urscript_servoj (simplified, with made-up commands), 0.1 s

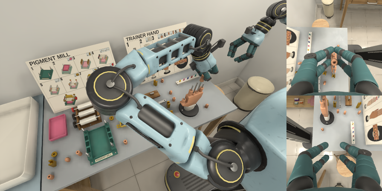R joints 88 79 -71 115 -60 87 -140, 404 -242 237, 1 50 -87, 100 -2 0, 26, tips 18 -21 131, 19 21 131, -19 21 131, -19 -21 131. L joints 119 41 -96 121 -58 59 -104, 353 -13 263, -1 -52 -86, -100 1 0, 0, tips 19 6 130, 19 -7 130, -19 -15 132, -19 15 132. Torso joints 667. Base. Camera 60 401 676, 57 -23 -79, -41 -91 -3
right: servoj([1.5395, 1.3864, -1.2370, 2.0010, -1.0388, 1.5165, -2.4446])
right: rq_move(195)
right: set_thumb([0.018, -0.021, 0.131])
right: set_index([0.019, 0.021, 0.131])
right: set_middle([-0.019, 0.021, 0.131])
right: set_ring([-0.019, -0.021, 0.131])
left: servoj([2.0702, 0.7184, -1.6809, 2.1162, -1.0095, 1.0373, -1.8130])
left: rq_move(255)
left: set_thumb([0.019, 0.006, 0.130])
left: set_index([0.019, -0.007, 0.130])
left: set_middle([-0.019, -0.015, 0.132])
left: set_ring([-0.019, 0.015, 0.132])
set_torso([0.667])
set_base([0.000, 0.000, 0.0000])

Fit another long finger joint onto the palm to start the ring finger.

left: servoj([2.0651, 0.7180, -1.6819, 2.1152, -1.0092, 1.0366, -1.8212])
left: set_thumb([0.019, 0.005, 0.130])
left: set_index([0.019, -0.004, 0.130])
left: set_middle([-0.019, -0.008, 0.130])
left: set_ring([-0.019, 0.008, 0.130])
